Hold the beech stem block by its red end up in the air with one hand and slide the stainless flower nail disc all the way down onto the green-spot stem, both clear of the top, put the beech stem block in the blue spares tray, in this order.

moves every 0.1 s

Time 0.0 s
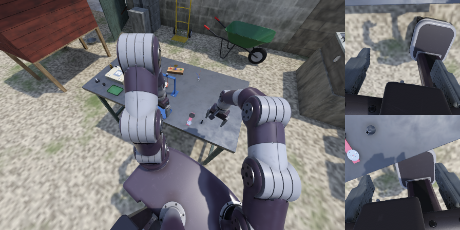C558 R568671347500600500579500438094e562569293 L483656355500600499579499439094e481541316

R500499498 L500499498
B500499501
B501495504
B501490509
B501486513
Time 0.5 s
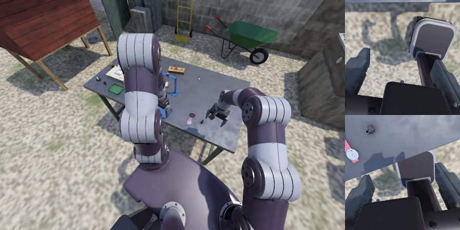C558 R568671346500600500579500438094e562568293 L484657354500600499579499439094e482541315

B502481517
B503476522
L501499499 B504471527
B505467531
R501499499 B505462534
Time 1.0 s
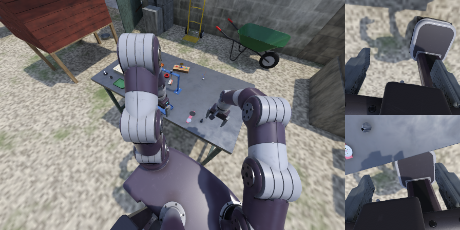C558 R568671346500600500579500438094e562569294 L484656355500600499579499439094e481541317

B506458538
B506454542
B507451546
B508448548
L500499499 B509444551
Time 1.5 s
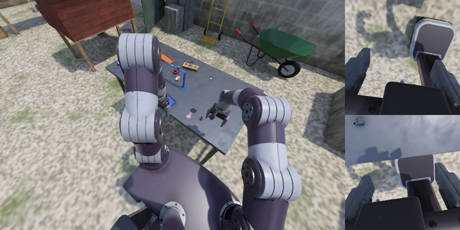C558 R568671347500600500579500438094e561569294 L484656355500600499579499439094e481541318

B509440555
B509438557
B510436559
B511432563
B511432563
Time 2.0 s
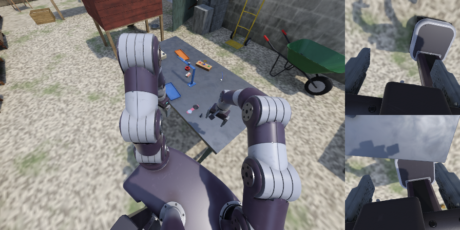C558 R568671347500600500579500438094e561569295 L484656355500600499579499439094e481541319

B512430565
B513427568
B512427568
B512425569
B512424569
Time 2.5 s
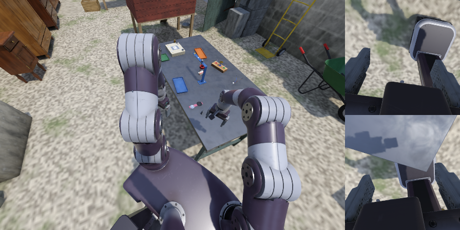C558 R568671347500600500579500438094e560569295 L484656355500600499579499439094e480541319

B513424570
B513425570
B513425570
B512426568
B512426568
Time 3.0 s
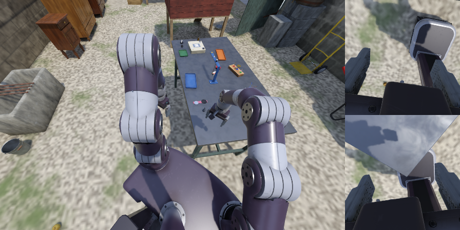C558 R568671347500600500579500438094e560569295 L483656355500600499579499439094e480541319

B512429566
B512429565
B511431564
B510434561
B510436559
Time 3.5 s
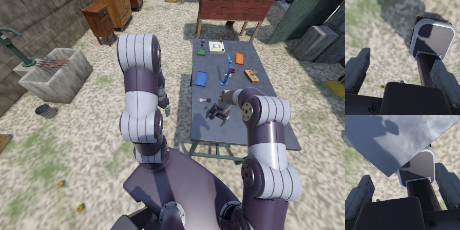C558 R568671347500600500579500438094e560569295 L484656355500600499579499439094e480541319

B510438557
B509443553
B508445550
B508448547
B507453544
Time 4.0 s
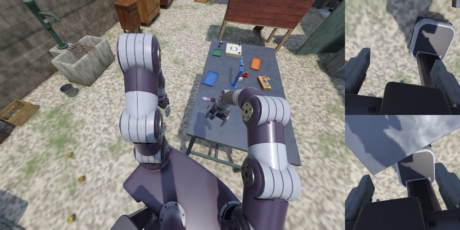C558 R568671347500600500579500438094e560569295 L483656355500600499579499439094e480541318

B506457540
B505460537
B505463533
B504468529
B504473525
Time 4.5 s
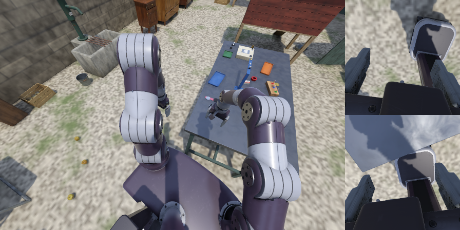C558 R567671347500600500579500438094e561569294 L483656355500600499579499439094e480541317

B503478521
B502483516
B501487512
B501492507
B501496503
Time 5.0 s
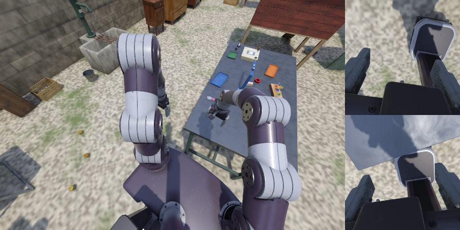C558 R567671347500600500579500438094e561569294 L483656355500600499579499439094e481541316

B499496503
B497491508
B496483514
B495476519
B493469524
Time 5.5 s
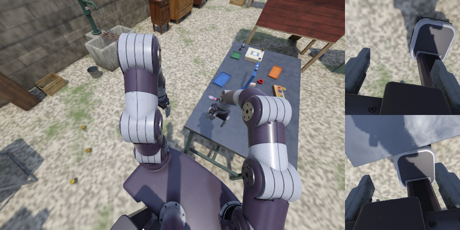C558 R568671346500600500579500438094e562568293 L484656354500600499579499439094e482541316

B491462530
B490456535
B489451539
B488445544
B487441547
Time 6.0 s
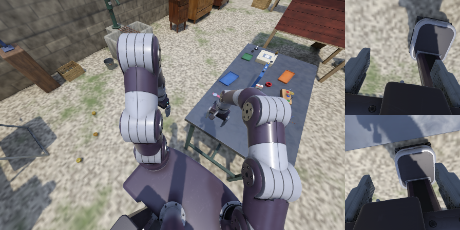C558 R568671346500600500579500438094e562568294 L484657354500600499579499439094e482541318

B486436550
B486434552
B486431555
B486429556
B485428557
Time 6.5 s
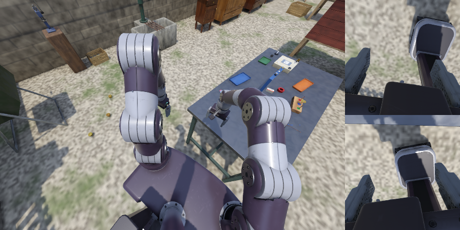C558 R568671347500600500579500438094e561569296 L484656355500600499579499439094e481541319

B485429557
B485428557
B486430555
B486432554
B487435552
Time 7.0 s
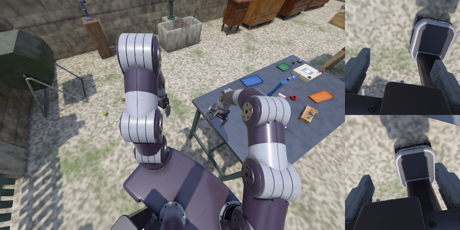C558 R568671347500600500579500438094e561569296 L483656355500600499579499439094e481541320

B487438549
B488443545
B489448541
B490453538
B491459533
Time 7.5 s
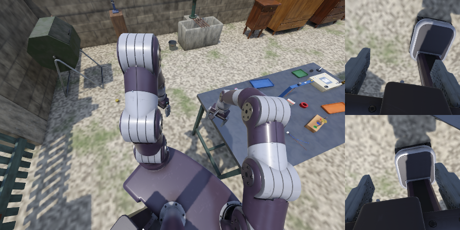C558 R567671347500600501579500438094e561569296 L483656355500600499579499439094e481541319

B492465528
B493471523
B494479517
B496486511
B498493505
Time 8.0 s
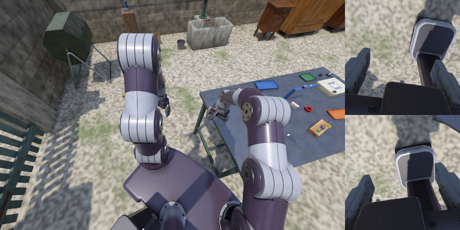C558 R567671347500600501579500438094e561569295 L483656355500600499579499439094e481541317

B499497502
B499497503
B497494506
B495491508
B494487511
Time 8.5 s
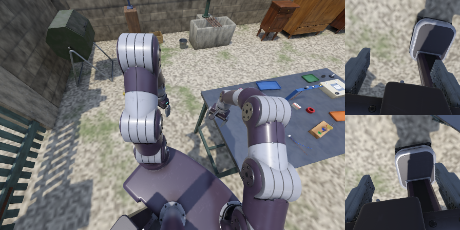C558 R568671346500600500579500438094e562568293 L484657354500600499579499439094e482541315

B492483514
B491480516
B489478519
B488475522
B486471525
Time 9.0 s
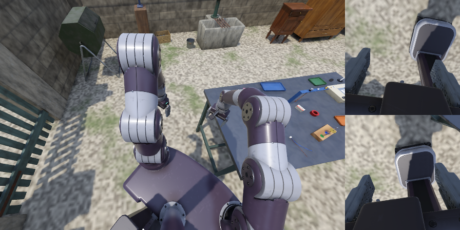C558 R568671346500600500579500438094e562569294 L484657354500600499579499439094e482541317

B485468527
B484466529
B483462531
B482460534
B481457536
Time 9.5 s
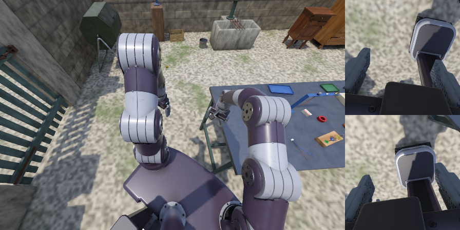C558 R568671346500600500579500438094e562569295 L484656355500600499579499439094e482541318

B479454539
B478452540
B478450542
B477447544
B475445547
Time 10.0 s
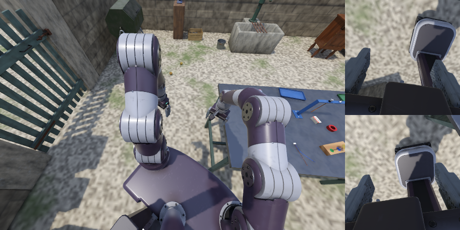C558 R568671346500600500579500438094e562569295 L484657355500600499579499439094e482541319

B475444548
B474441549
B473438551
B472437553
B472436554
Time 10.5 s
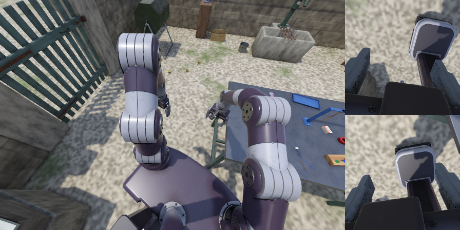C558 R568671346500600500579500438094e562569296 L484656355500600499579499439094e482541319

B472434556
B472434556
B470432557
B470431557
B470430558
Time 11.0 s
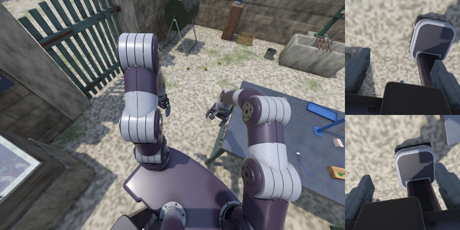C558 R568671347500600500579500438094e562569296 L484656355500600499579499439094e482541320

B470429560
B470430559
B469429560
B469428560
B469429559
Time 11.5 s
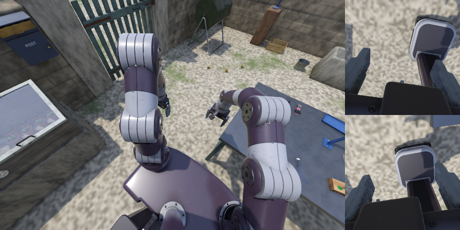C558 R568671347500600500579500438094e562569296 L484656355500600499579499439094e482541320

B469429559
B470429559
B470429559
B470429559
B470431558
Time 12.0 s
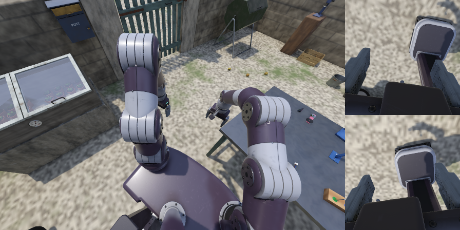C558 R568671347500600500579500438094e562569296 L484656355500600499579499439094e482541320

B470432558
B471432557
B471433556
B472435554
B472436554
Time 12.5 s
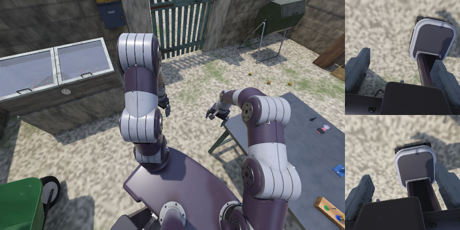C558 R568671347500600500579500438094e562569296 L484656355500600499579499439094e482541320

B473438552
B473440551
B474441549
B475443548
B476445546
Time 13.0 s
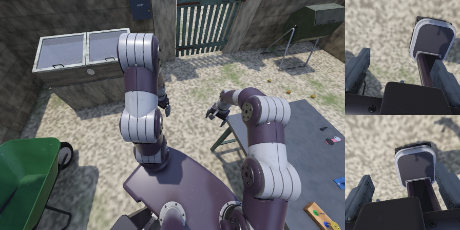C558 R568671347500600500579500438094e562569296 L484656355500600499579499439094e482541320

B477448544
B478450542
B479453540
B479454538
B481458535
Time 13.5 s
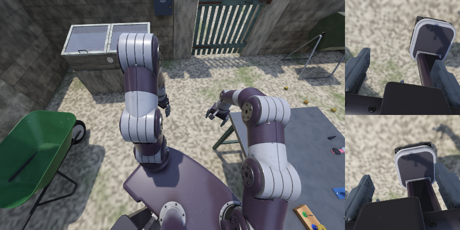C558 R568671347500600500579500438094e562569295 L484656355500600499579499439094e481541319

B482461533
B483464531
B484466529
B486469527
B487472524
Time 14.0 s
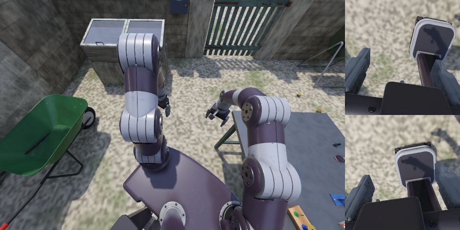C558 R568671347500600500579500438094e562569295 L483656355500600499579499439094e481541318

B488474521
B490478518
B491482516
B492485514
B494487511
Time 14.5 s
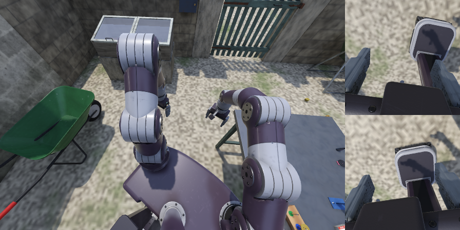C558 R568671347500600500579500438094e562569294 L483656355500600499579499439094e481541317

B496491508
B497494505
hold
hold
hold
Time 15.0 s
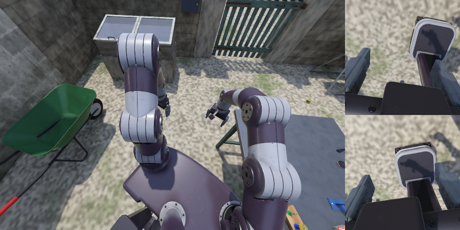C558 R568671347500600500579500438094e562569294 L483656355500600499579499439094e481541316

R507500487501498500500
R516501473502497500500
R525502460502495500500
R530502451502494499500
R532503447502493499500
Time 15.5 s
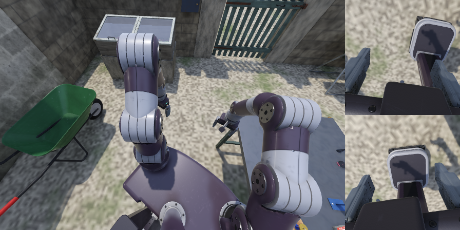C558 R578672329501600504583502445094e568561287 L483656355500600499579499439094e481541316

R532503447502493499500
R533504446502493499500
R533504446502493499500
R534504446502493499500
R534503446502493499500
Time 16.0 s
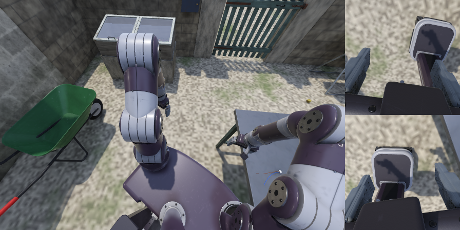C558 R596675301501600509590504457094e580554273 L483656355500600499579499439094e481541316

R533503447502493499500
R533504446502493499500
R533505446502493498500
R532505446502493498500
R532505446502493499500
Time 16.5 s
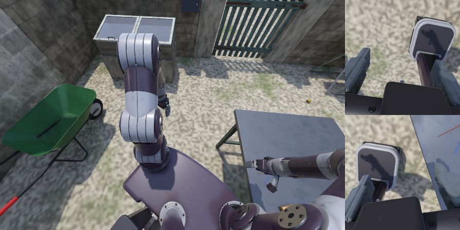C558 R613677273501599515595504469094e590555252 L483656355500600499579499439094e481541316

R532505447502494499500
R533505447502494498500
R534505447502493498500
R534505447502493499500
R534504446502493499500
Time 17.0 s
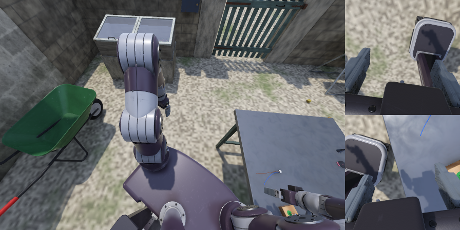C558 R631680245500598521598504482094e597561232 L483656355500600499579499439094e481541316

R534504446502493498500
R534504447502493498500
R533504448502493499500
R534504447501493499500
R534504447501493498500
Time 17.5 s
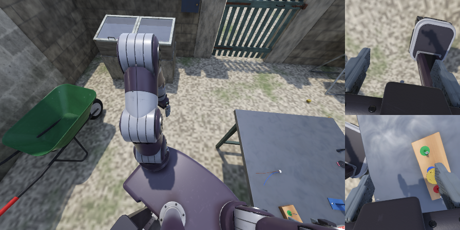C558 R646682220498597525600503494094e607570214 L483656355500600499579499439094e481541317

R534504446502493498500
R533505447502494499500
R533507448502494499500e520531468
R528516459502493498500e522532472 Le500499500
R521526472502492498500e522534478 Le500500499
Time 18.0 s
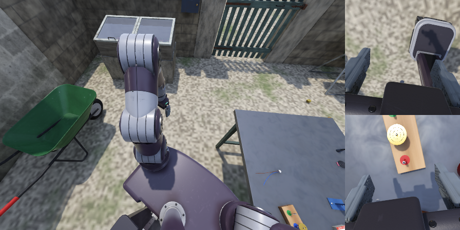C558 R663688192496595530600502508094e617586198 L483657355500600499579499439094e481541317

R511529489502494498500e515529488
R504524500501496498500e508521496
R500514504e503511500
Re501504501
hold
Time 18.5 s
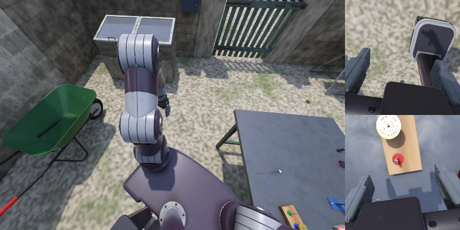C558 R665696191496595531599500513094e622595194 L483656355500600499579499439094e481541316

hold
hold
hold
hold
R499498500
hold
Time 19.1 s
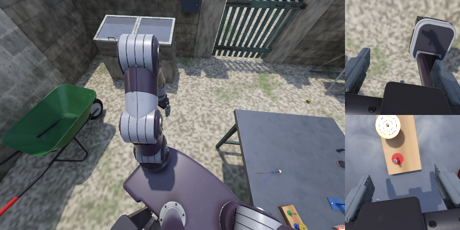C558 R665696191496595531599500513094e621595194 L483656355500600499579499439094e481541316

hold
hold
R498509505
R498520510
R498529513
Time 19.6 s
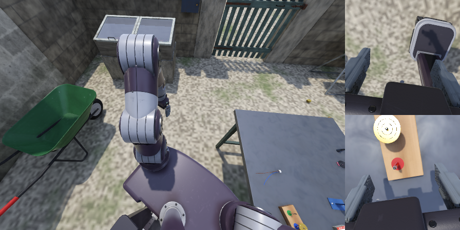C558 R665702194496595531599500513094e622598195 L483656355500600499579499439094e481541316

R498533513500500500500
R497530512
R498524509
R498516506
R498510503
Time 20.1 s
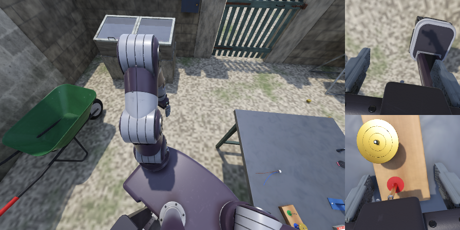C558 R665715198495595531599500514094e624609198 L483656355500600499579499439094e481541316

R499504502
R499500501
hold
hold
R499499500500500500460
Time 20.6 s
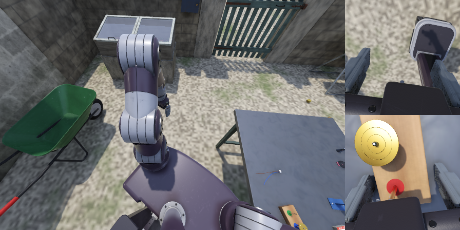C558 R665716199496595531599500513092e624610198 L483656355500600499579499439094e481541316

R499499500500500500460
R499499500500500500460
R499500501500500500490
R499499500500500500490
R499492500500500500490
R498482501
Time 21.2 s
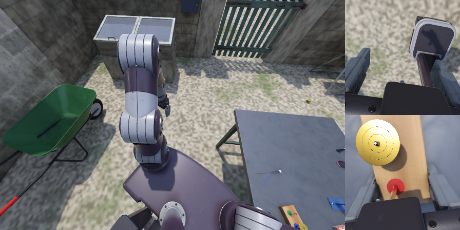C558 R664715199496595531599500513070e624609198 L483656355500600499579499439094e481541316

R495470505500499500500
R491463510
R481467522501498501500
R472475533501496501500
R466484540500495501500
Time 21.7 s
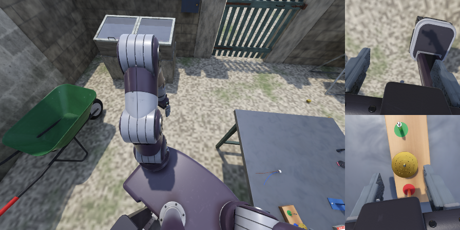C558 R658701208496595531599499516060e621590203 L483656355500600499579499439094e481541316

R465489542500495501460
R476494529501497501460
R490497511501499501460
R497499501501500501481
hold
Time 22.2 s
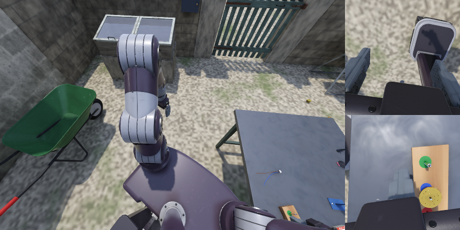C558 R649698219494595531598500521000e619583210 L483656355500600499579499439094e481541316

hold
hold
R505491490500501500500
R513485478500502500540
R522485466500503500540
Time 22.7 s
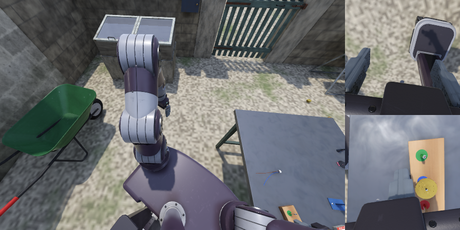C558 R651695215494595531598500519006e618582207 L483656355500600499579499439094e481541316

R526491458500503500540
R526499457500503500540
R525505460500503499540
R519507469500502499518
R513505478499502499500
